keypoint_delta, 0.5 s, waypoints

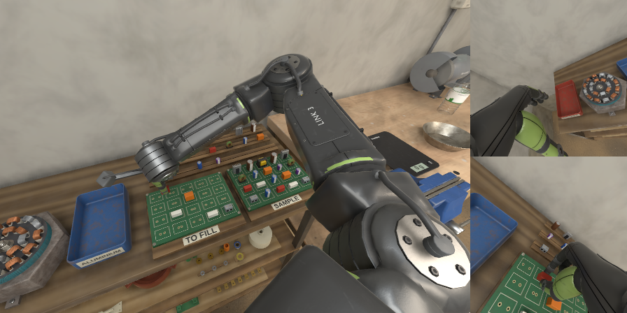R -204 478 374, 0 100 0, -39 0 92, 0, tips 15 35 124, 16 57 126, 7 44 66, -9 40 58, -21 40 53. L -569 216 0, 0 100 0, 66 0 -75, 96, tips 15 12 123, 21 -106 124, 4 -106 125, -13 -107 122, -28 -104 102. Base. Head -42 43. Camera 545, 0 69 73, 100 0 0

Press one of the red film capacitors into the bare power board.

R492526430499500503502500494t502514495i503485494m500501497r499503498l500502498 L500500499499501501499501501 B500500500
